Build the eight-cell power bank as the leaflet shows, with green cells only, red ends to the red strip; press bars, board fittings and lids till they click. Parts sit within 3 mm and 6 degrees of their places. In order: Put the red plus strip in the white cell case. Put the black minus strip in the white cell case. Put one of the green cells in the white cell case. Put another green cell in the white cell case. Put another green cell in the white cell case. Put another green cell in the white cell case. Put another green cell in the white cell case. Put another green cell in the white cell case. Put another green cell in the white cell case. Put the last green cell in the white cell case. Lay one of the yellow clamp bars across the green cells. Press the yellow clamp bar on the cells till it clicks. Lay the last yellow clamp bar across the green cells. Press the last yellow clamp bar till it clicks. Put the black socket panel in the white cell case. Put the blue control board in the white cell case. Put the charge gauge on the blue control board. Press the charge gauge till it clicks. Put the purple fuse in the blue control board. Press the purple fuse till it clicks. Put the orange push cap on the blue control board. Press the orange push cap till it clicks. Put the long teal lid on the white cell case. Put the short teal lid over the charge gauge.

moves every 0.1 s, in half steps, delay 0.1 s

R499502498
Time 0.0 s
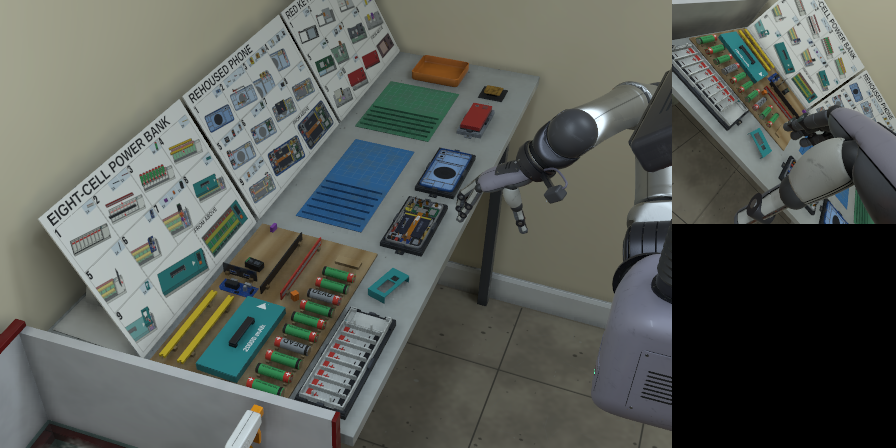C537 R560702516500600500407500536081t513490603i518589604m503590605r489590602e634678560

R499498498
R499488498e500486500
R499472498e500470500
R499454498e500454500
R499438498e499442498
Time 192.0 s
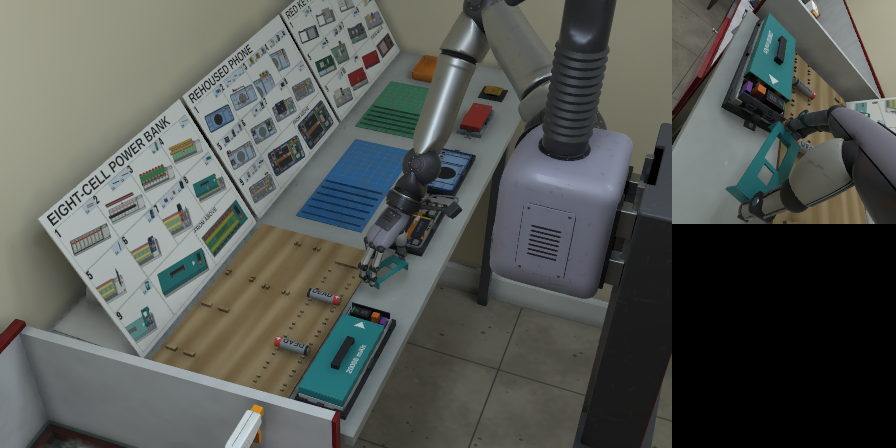C537 R520750543500600500423500436072t512496605i520581605m505581605r492534549e565646593

R469496423502624499500e376526436
R472502423502628499500e366552426
R476504428502624499500r500501499
R482506441502604499500
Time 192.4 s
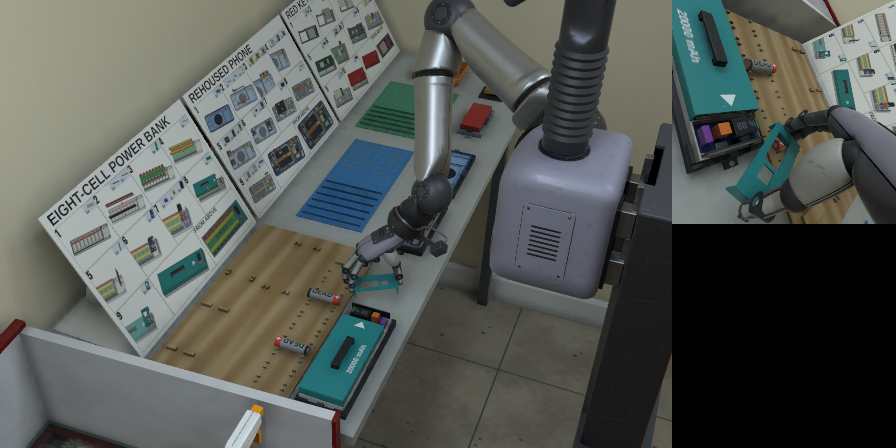C537 R515749531500600500400500497072t512496605i520581605m505581605r492535547e548647583

R488508451501578502500
R491514462501548502500
R491520469
hold
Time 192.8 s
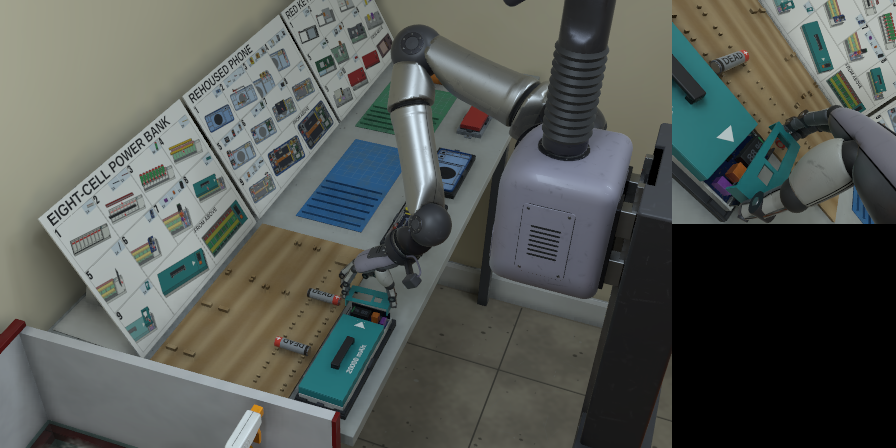C537 R512750524500600500407500538072t512496605i520581605m505581605r492536546e533657573

hold
R499506496
hold
hold
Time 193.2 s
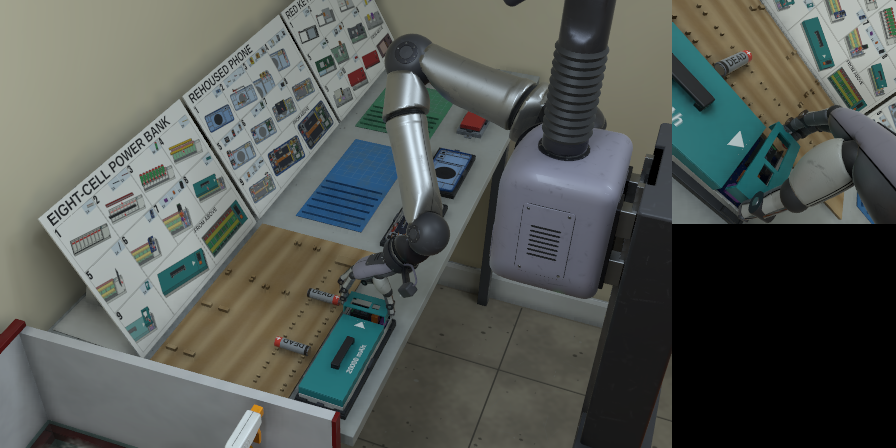C537 R512752522500600500408500540072t512496605i520580605m505581605r492536546e531660570

hold
R502502499501500502500
R503502500502500506500
R506502501506502511500
R507504500505502514500
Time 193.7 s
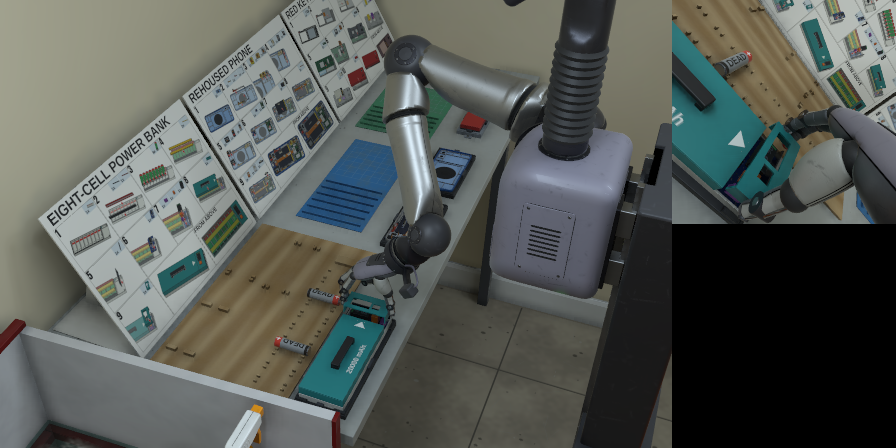C537 R512752522498600501408498540072t512496605i520580605m505581605r492536546e530660570

R507508500506502511500
R504512499503500508500
R498512501504500505500
R494508502504500502500
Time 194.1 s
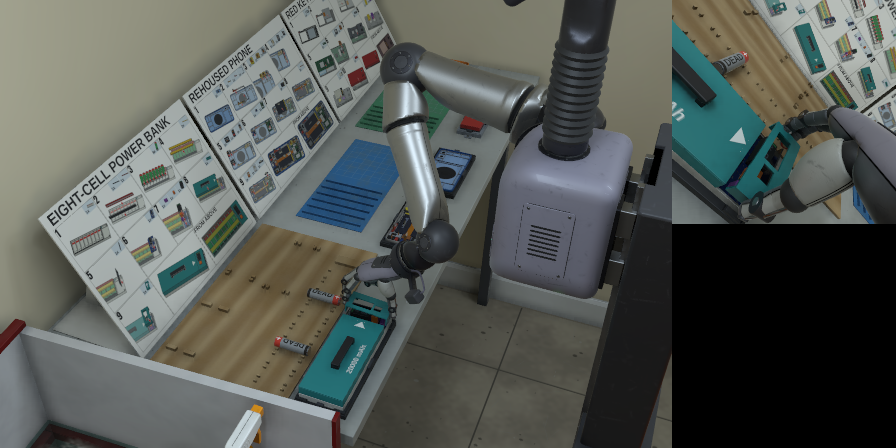C537 R513753522493600503409492540072t512496605i520580605m505581605r492536546e529662568

R493508500505500496500
R494508499504500495500
R496510498502502493500
R499510498502502493500
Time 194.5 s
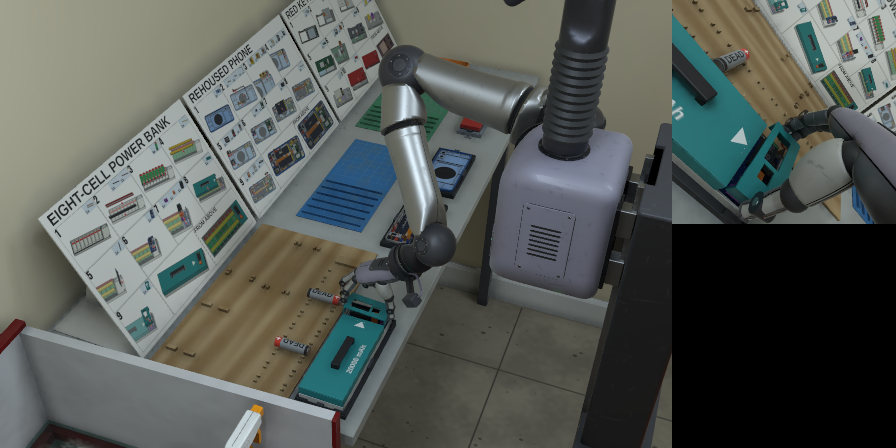C537 R512754522494600506409492540072t512496605i520580605m505581605r492536546e528663567

R499512496
R501512494
R500510497
R498506501
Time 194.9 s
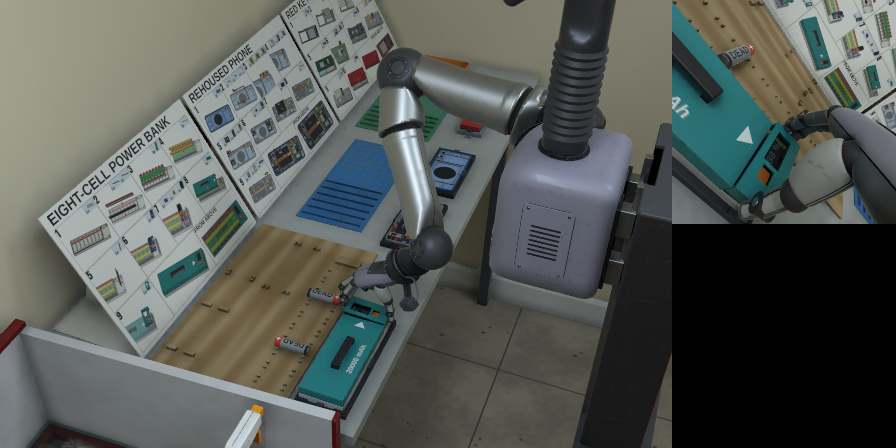C537 R512755522497600506409494541072t513496605i520580605m505581605r492536546e527664566

R498504504499500498500
R498504504496498498500
hold
R498504501495500496500
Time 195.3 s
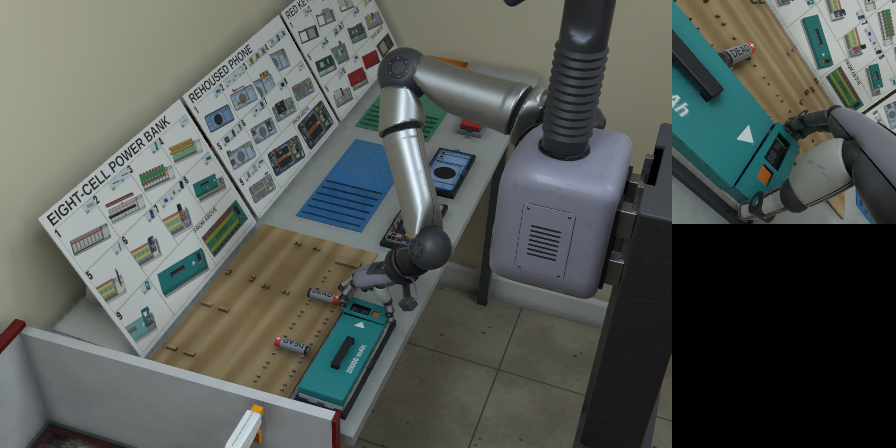C537 R512756522497600505409495541072t513496605i520580605m505581605r492536546e528664566

R497504500496500495500
R498504497495500494500
R499506496
hold
